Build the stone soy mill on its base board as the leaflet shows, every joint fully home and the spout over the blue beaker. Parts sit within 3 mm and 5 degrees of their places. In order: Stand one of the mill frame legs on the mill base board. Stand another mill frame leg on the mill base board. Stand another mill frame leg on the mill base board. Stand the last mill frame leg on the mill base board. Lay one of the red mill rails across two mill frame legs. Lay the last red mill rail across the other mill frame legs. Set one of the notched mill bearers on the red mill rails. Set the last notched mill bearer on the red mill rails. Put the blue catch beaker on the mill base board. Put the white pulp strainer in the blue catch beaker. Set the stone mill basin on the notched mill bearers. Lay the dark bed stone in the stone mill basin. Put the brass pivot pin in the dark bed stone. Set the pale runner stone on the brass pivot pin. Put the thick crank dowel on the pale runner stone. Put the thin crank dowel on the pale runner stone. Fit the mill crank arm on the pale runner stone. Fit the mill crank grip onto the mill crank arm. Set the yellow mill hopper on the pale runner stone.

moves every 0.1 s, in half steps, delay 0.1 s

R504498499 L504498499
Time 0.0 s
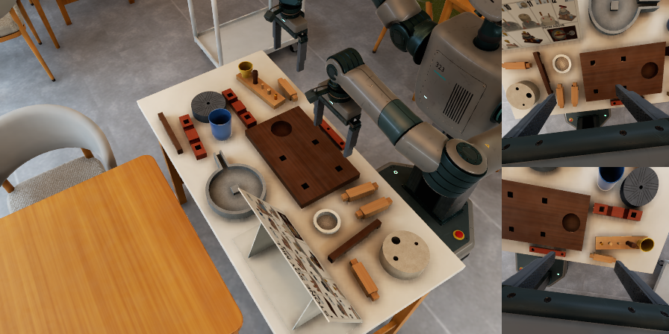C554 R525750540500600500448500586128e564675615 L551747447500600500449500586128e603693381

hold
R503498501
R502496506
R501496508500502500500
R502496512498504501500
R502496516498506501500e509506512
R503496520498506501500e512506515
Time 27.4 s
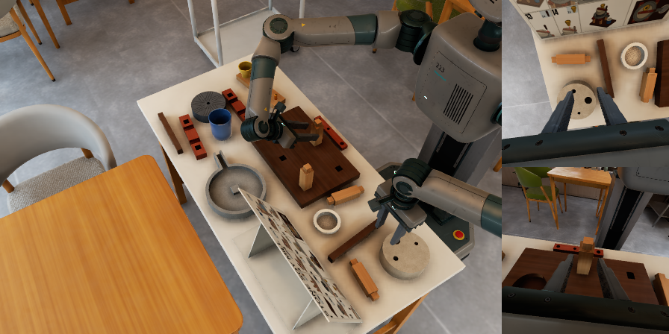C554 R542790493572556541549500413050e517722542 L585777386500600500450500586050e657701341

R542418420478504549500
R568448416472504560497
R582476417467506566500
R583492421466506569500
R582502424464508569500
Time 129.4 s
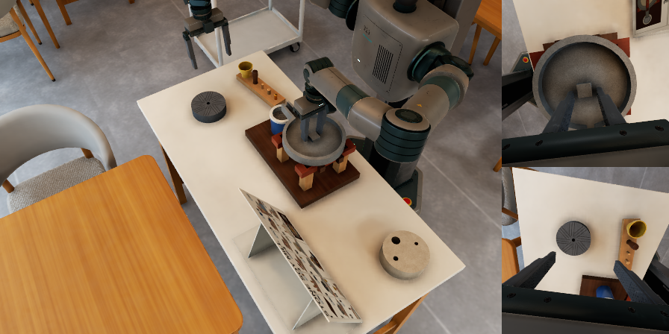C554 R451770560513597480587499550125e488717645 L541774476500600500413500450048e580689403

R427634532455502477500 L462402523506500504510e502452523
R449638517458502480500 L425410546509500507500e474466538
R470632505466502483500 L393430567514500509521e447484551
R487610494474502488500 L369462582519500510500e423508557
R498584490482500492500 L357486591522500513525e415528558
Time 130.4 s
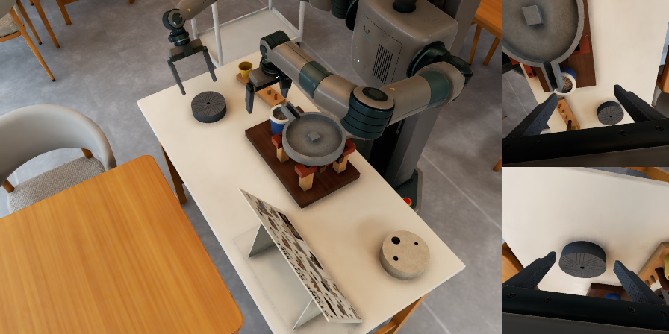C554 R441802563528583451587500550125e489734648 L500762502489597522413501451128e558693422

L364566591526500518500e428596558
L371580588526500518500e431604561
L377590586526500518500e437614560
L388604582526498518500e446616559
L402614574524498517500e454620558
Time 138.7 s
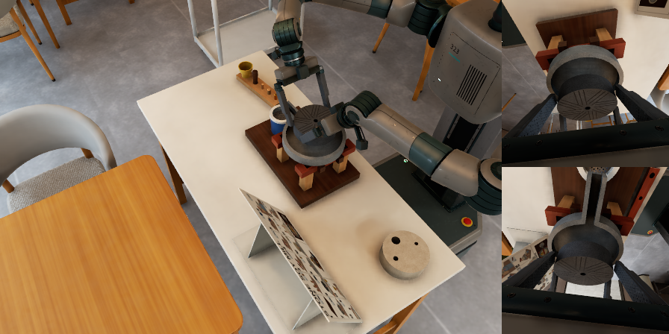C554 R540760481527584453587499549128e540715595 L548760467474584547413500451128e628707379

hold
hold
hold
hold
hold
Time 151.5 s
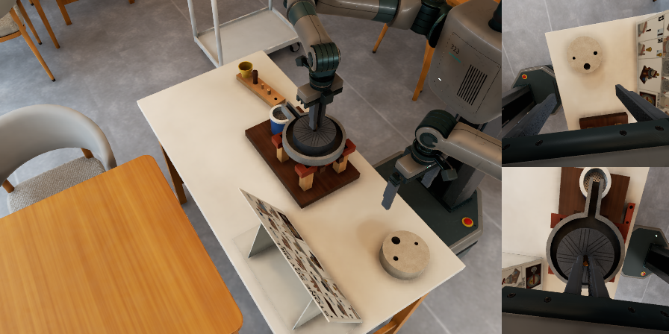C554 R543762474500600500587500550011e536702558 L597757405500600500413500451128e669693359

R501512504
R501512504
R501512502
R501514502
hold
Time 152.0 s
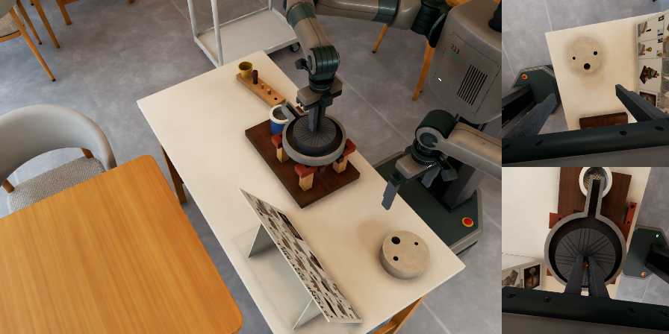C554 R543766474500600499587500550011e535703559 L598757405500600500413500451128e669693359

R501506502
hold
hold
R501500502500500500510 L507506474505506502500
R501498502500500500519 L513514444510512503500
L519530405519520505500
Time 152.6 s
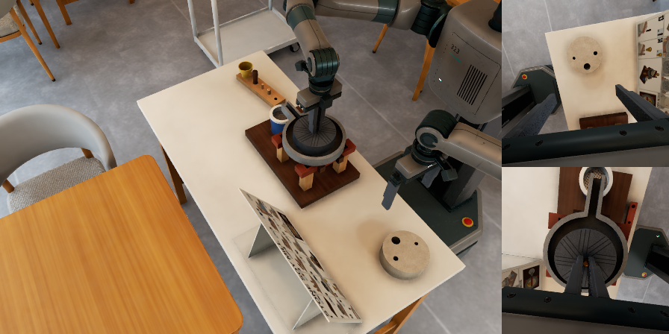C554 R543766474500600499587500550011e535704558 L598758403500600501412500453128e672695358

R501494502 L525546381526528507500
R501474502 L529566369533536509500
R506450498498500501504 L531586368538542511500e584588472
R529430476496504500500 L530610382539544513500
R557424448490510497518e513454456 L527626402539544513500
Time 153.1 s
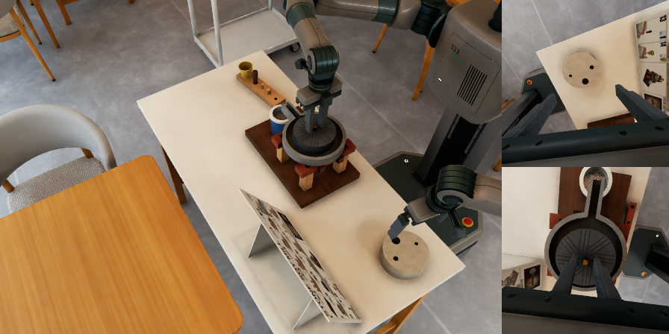C554 R543762473500600499587501550034e536701558 L602769380498597523404504473128e689711351

R590444416486516497500 L522634434534540511500
R610470391483520496528 L515632460529534508500
R623500380481522495500 L509612486520524507500
R627518374478524493531 L506586500513516506500
R627534374476524492500e519514394 L504552505508510503500
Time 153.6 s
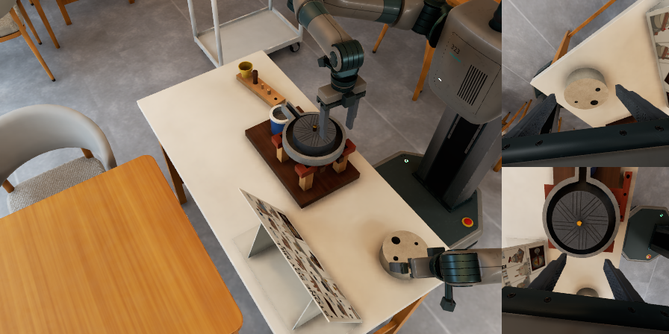C554 R561755455501599490592503539094e539696542 L606794369500590544400501498128e690725350

R627544374474526493518
R623556374474526493500
R618566373473528491500
R614578377473526491500
R607590382473526491500
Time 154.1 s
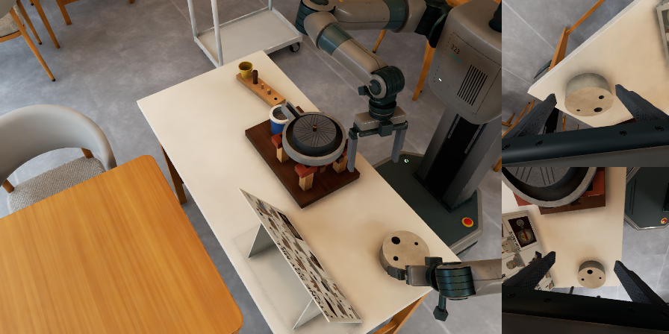C554 R588766427502596472598503519127e544701520 L606799369500589547400500501128e690727350

R598602387474524493500
R587612396474524495500
R568616410477520496500e536586420
R552614429481518496500
R530600450486514497500
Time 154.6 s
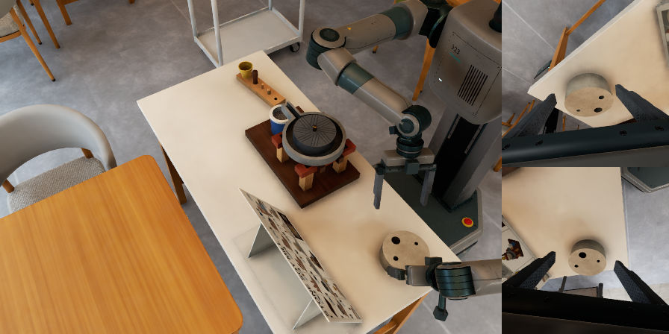C554 R603786408501591459600501505127e552716501 L606799369500589546400500501128e690727350

R518580468489510498500
R507552484
hold
hold
hold
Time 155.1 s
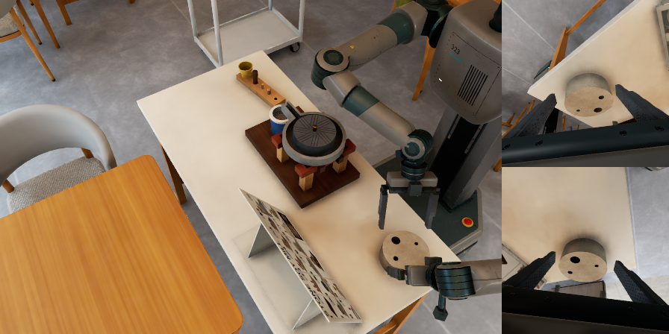C554 R606799402499589454600500499127e554725498 L606799369500589546400500501128e690727350

hold
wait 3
R501498502 L498496505
hold
hold
hold
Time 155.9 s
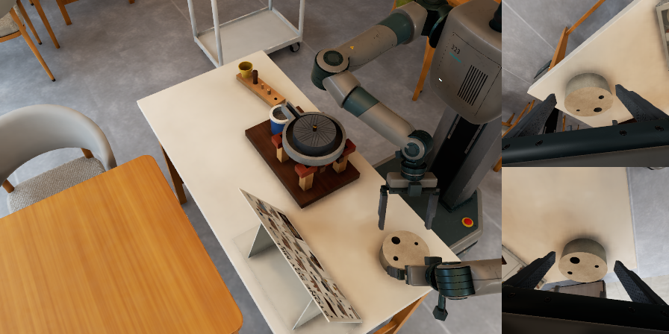C554 R606799402499589454600500499127e554725498 L606799369500589546400500501128e689727350

hold
R499518492 L501516515
R498538484 L499536526
R497552475 L500550534
R499554475 L498552535498498501500
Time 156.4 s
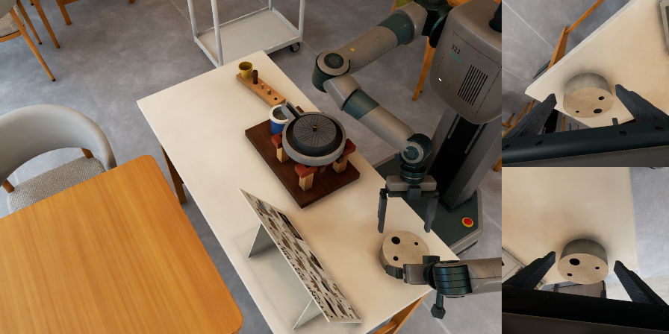C554 R606804400499589454600500499127e555729497 L605804372501589547400500501128e689729350

R500542477 L499540530e492510501
R502528478 L501528530
R500514478 L500514528
R498506479 L502506527
R501502480 L501502525
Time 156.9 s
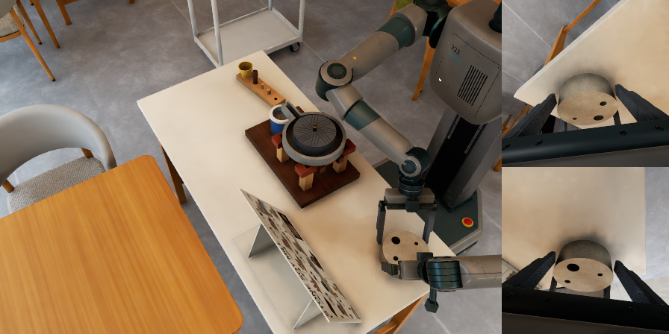C554 R606810395500589454600500499127e557733494 L605810377500589546400500500128e689730350

R499500481 L500500523
R500498483 L500498522
R500498483497498499490 L500498522502500499490
R500498483496498500490 L500500522504500500490
R500498483496500500490 L500500522506500500490
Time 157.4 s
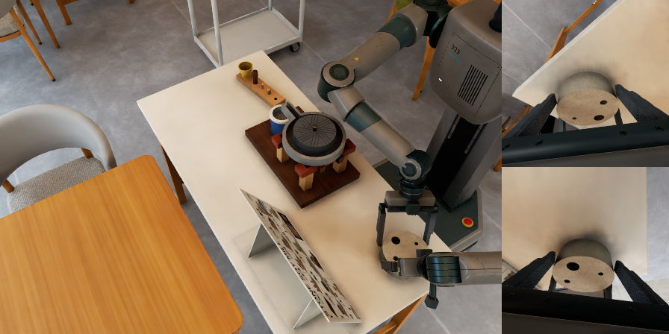C554 R606810394500590456600500499128e558733493 L605810378500590544400500500128e689730350

hold
hold
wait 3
R501486485 L500488522
R501472485e501486497 L500474522
R499448485494496500500e495470504 L500450523506496500500
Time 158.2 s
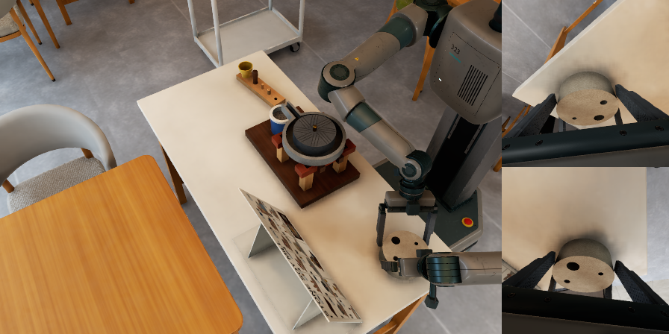C554 R606810394500590457600500500128e559732492 L605810378500590544400500500128e689730350

R496420489491490499500e489456511 L500422528506492500500
R489394500489482500500 L495394538507484502500
R482380509489476500500 L490380547507478502500
R473376519491472499500 L482378558509472501500
R463376527491468499500 L474378566510470503500
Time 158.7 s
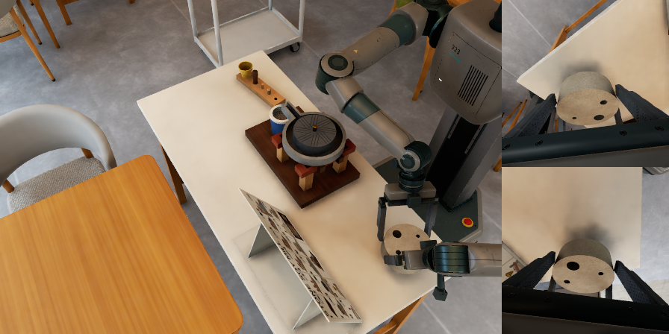C554 R603796396504590457600500510128e554721497 L605795380496591542401500490128e693723350

R457380538491466499500 L467384577508466503500
R453384546490462497500 L462388585508464503500
R450392554490460497500 L457394594508462505500
R446398559492460497500 L453400600508462505500e481458505
R445404564492458495500 L448408604507460506500
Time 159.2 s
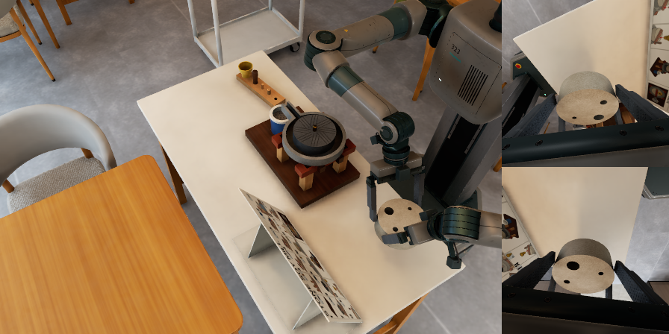C554 R593776407514591460594500535128e546713512 L599776392486590540406501465128e692715350

R442410567492456495500 L445412607507460506500
R441414570492456495500 L442416612507458508500
R442420572493454494500 L440422613505458509500
R443426575493454494500 L437426616505456509500
R442432578495454493500 L436430617505456509500e425438527
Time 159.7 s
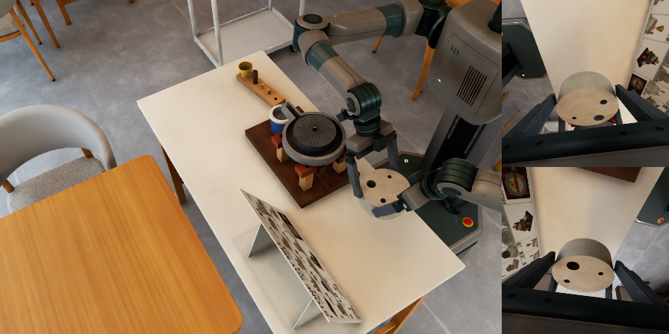C554 R577761423527590467577501564128e539711528 L588761411474591533424501436128e683705353

R443436580495454493500 L432434618504456509500
R441440581495454493500 L430438619504456509500
R444446582495454493500 L428442620502456512500
R444448584497454493500 L428446620502458512500
R445454585497456493500 L426450619502458512500e392426571
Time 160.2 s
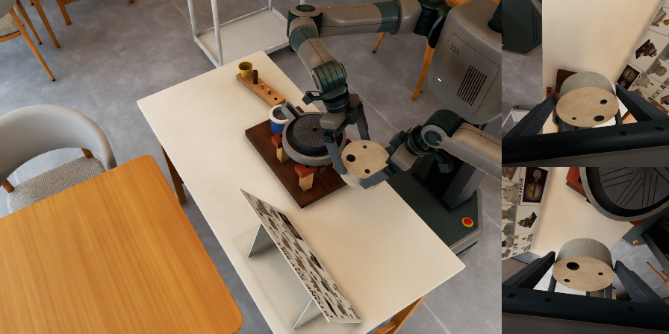C554 R564752439535590475556501583128e536712539 L577752430465591524445501417128e665691361

R444458588499458492500 L424452619502460510500
R445462590499458492500 L420456621502460510500
R443466591502460493500e497498527 L419462619500462511500
R445474592502460493500e499488524 L419468619500464511500
R445482592502464493500e500474532 L418476615500466511500
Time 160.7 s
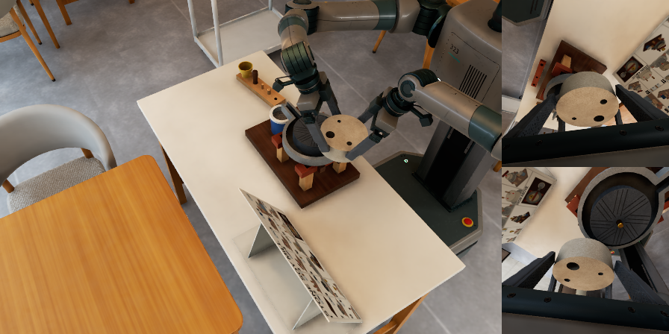C554 R548746458542590486528502596128e535711547 L563747454459590513473501404128e643677379

R449494590502466493500e501466536 L420488610498468511500
R453504584502470495500e501474530 L424500602498472511500
R469516565502476495500e499492520 L438512579497478510500
R486522542502482495500 L454518552497484510500
R502516521 L470510527
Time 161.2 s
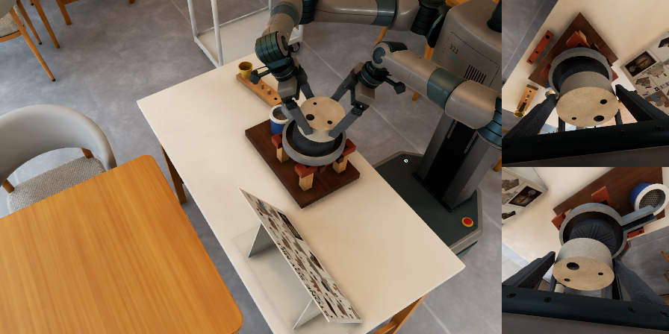C554 R536749473543590494511502599128e535708556 L552749472458590505490501400128e626673398

hold
R520496501504496494500 L486490503
hold
hold
hold
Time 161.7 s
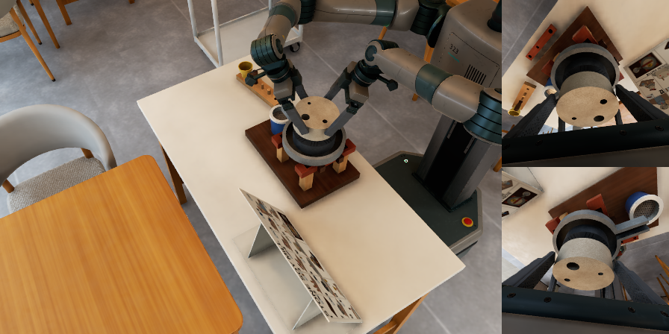C554 R535751475543590495508502600128e535708556 L551752474457590504493501400128e624674400

R520492497502496489500 L489484498495500504500
R521494494500496483500e501500474 L490484495496498500500
Re502494478
R522492496502496489500
R521490498 L489484498497500508500
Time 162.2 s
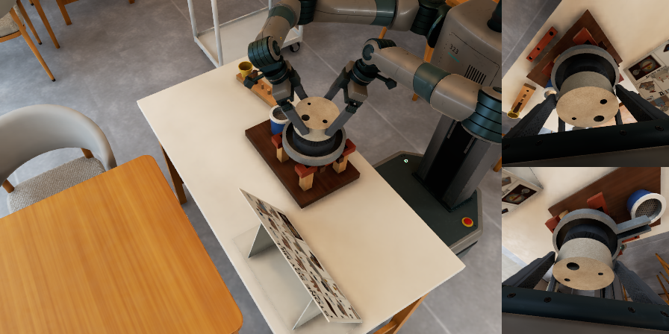C554 R535752474547588495507502600128e535708556 L551752474461592503494501400128e623674402

hold
hold
hold
R521492498 L487486499
R520492497503496492500 L489488498497500508500
R522492496
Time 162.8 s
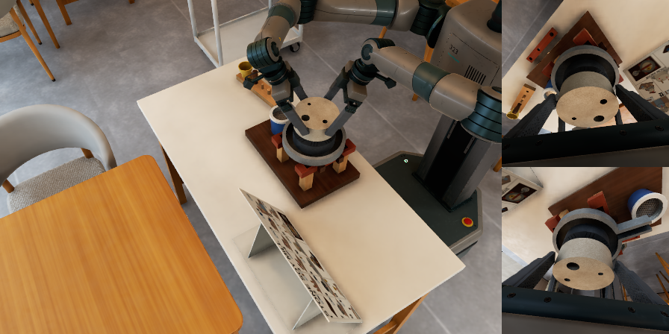C554 R535752474547588495507502600128e535708556 L551752474461592503494501400128e623674402

R522492496
R521494498502498493500 L489490498
R521498498 L489494498
R521502498 L489498498
R521504498 L487500499e495500504
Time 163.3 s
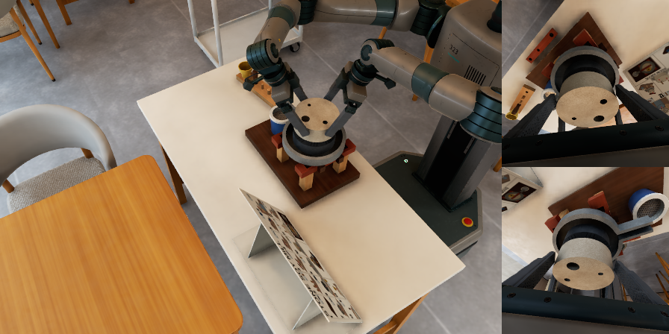C554 R535753474548588495507502600128e535709556 L551753474462592502495500400128e623674402

R521506498 L489500498
R521506498 L489500498
R521506498 L489500498
R521506498 L487500501
R521504498 L487500499
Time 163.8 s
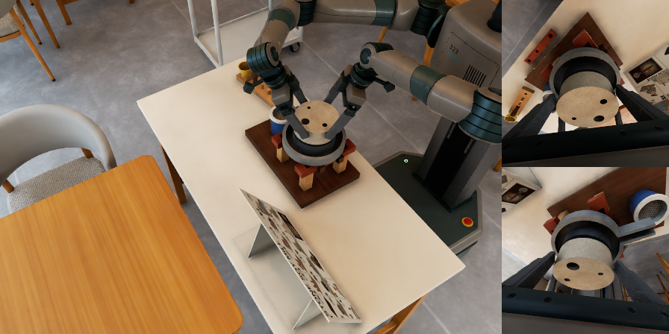C554 R535756474548588494507503600128e534710556 L551756473462592502495500400128e622675402

R521504498 L487500501
R521504498 L487500499
R521504498 L487498499
L489498498
hold
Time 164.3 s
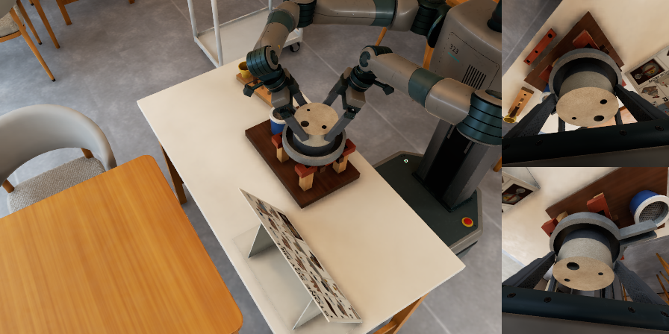C554 R535758474548587495507502600128e534711556 L551758474461592503495501400128e622676401

hold
R511500500501498497500 L494498502497500503500
R503498503500500500510 L501498504498500501510
R501498504 L502498506500500500500
R499494503 L504494505
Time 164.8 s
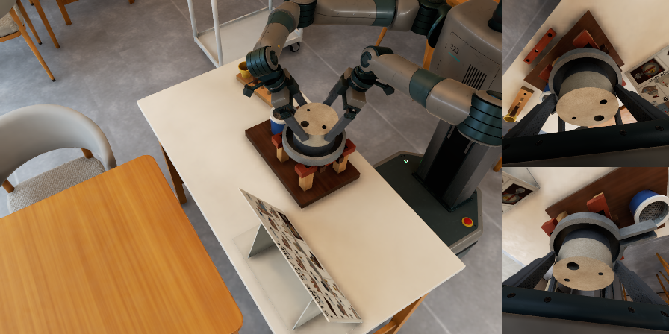C554 R535758474548587495507502600128e534711556 L551758474461592503495501400128e621677401

R489480504 L514482503
R474462506 L529464502
R458438514499500503500e506464483 L544442496
R455426528500500504492e510446492 L556422485499500498500
R454436565502500510500e510446531 L568434453499500492500
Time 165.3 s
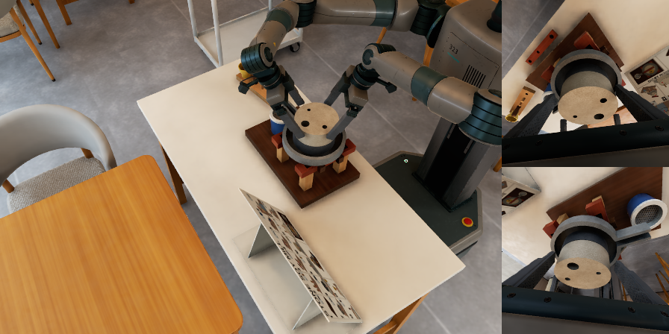C554 R530753476548587495507502600126e535707555 L555753474460592503495501400128e625672400

R448454605501502515482e510444576 L576452419499500485500
R451480641503502518500e511462618 L583472387499500481500
R457500660503502520475e515478640 L587488368498500477500
R464520668504500522500e518502647 L589502359499500475500
R469532670504502522476e526512651 L589512352497500471500
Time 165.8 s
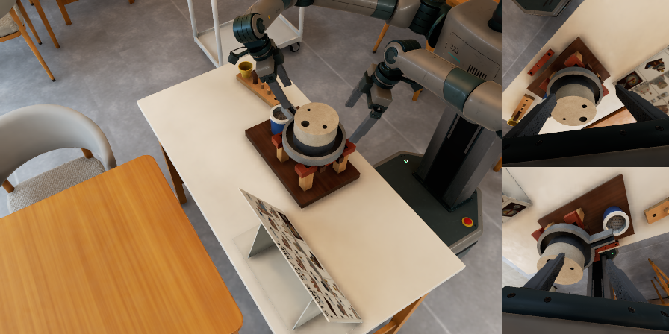C554 R520747499539592495507502600077e537700577 L570745456470595502495501400128e642672384

R472546667503500525500 L588522350497500471500
R473556665503502525490 L586526349497500471500e585542425
R474568662503500525500 L583530353496500472500e583542432
R477576657505502524500 L580532356496500474500e580542439
R479590647505502524500 L574534369498500477500e572544447
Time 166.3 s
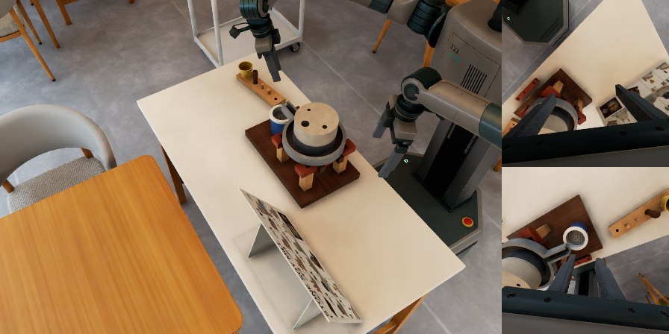C554 R514758531523597496508502600042e546706607 L586750427488599501495500400128e660679368

R481602640505502524500 L564534383497500482500e563540457
R483616624505500524500 L550532408499500485500
R485626611502500523500 L536528431498500488500
R490628585503500520500 L522518457
R491622561502502516500
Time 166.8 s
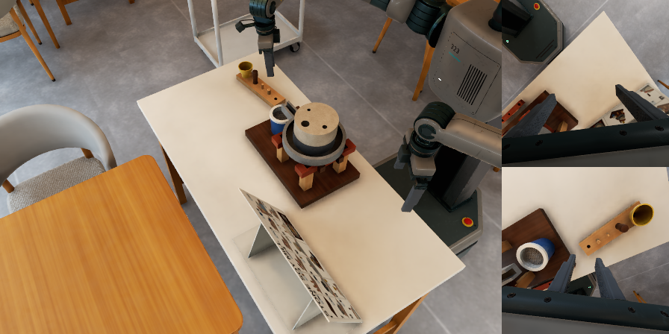C554 R510780557507600499509501600042e557717628 L596756407499600500494500400128e670686361

R495602536502500512500
R498580518501500508500
R501548508500500506500 L504500499
hold
R503506501
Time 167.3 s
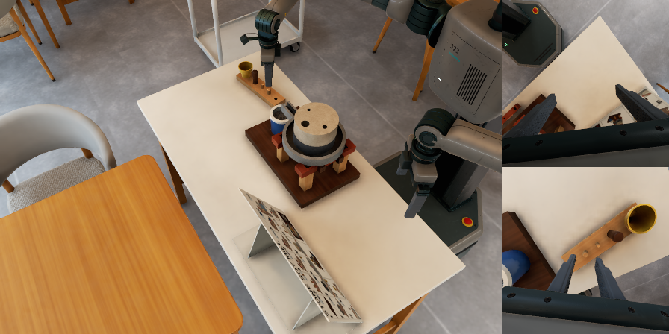C554 R509798564501600500509500600042e560722632 L597757405500600500494500400128e670686361

hold
hold
hold
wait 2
R503496497 L505500496
hold
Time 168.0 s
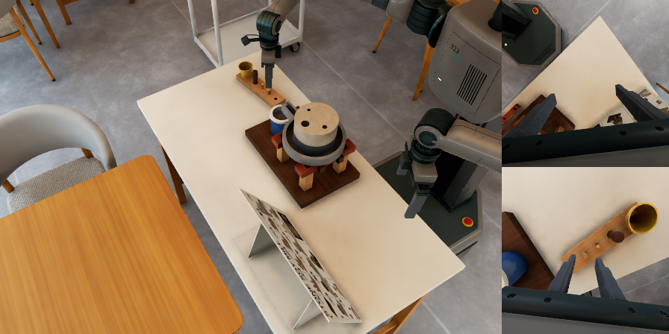C554 R509798564500600500509500600042e560722632 L597757405500600500494500400128e670686361

hold
hold
hold
R502516499
R502534499
R502552499e491510488
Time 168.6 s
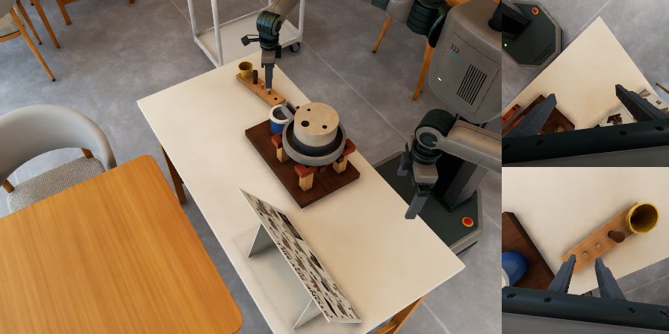C554 R509799563500600500509500600042e559723632 L597757405500600500494500400128e670687361

R502558499e492508490
R503552501
R503540501
R504524499
hold
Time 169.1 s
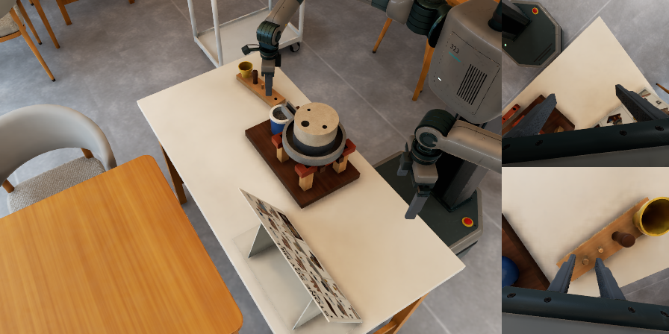C554 R509810563500600500509500600042e559724631 L597757405500600500494500400128e670687361

hold
hold
hold
R502498499500500500460
R503498501500500500460
R502498499500500500472
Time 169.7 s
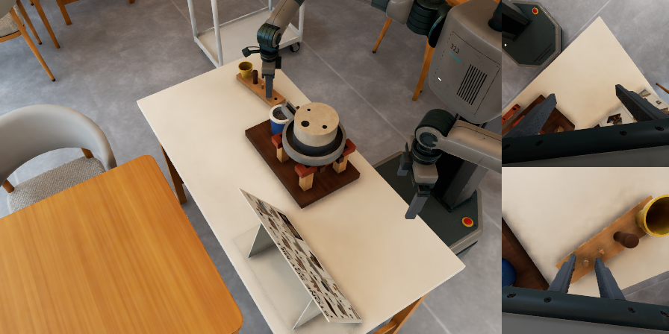C554 R509811563500600500509500600014e559725630 L597757405500600500494500400128e670687361

hold
hold
hold
R503474501
R502450499
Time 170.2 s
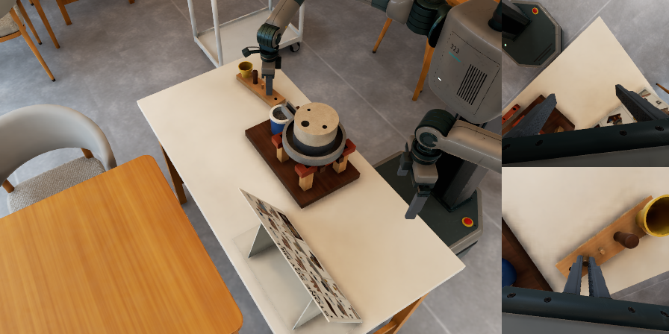C554 R509811563500600500509500600012e559725630 L597757405500600500494500400128e670687361

R503418497
R506394489500502500500
R513370473502504499500
R521354453502506499500e482456475
R531348430502506499500e472446459
